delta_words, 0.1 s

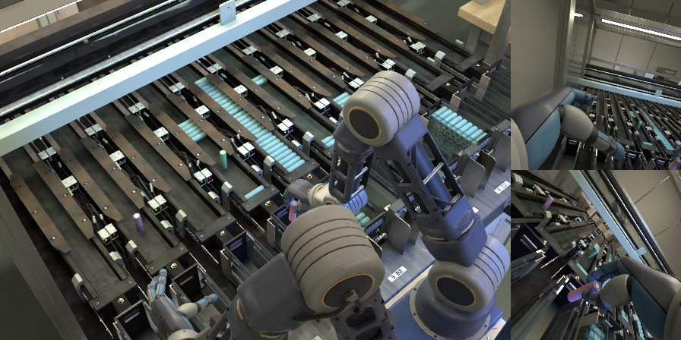R 77 1126 857, -14 97 18, -61 -23 76, 11, tips 13 27 104, 20 50 105, 5 51 105, -8 36 47. L -137 884 496, 30 42 86, 91 13 -39, 81, tips 13 10 103, 18 -89 104, 3 -89 105, -11 -90 102. Camera 1260, -1 75 66, 100 2 0

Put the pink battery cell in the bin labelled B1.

R down 27 near 1 tipaway 0 close 11t501515495i498492497m500492496r500500500 L right 0
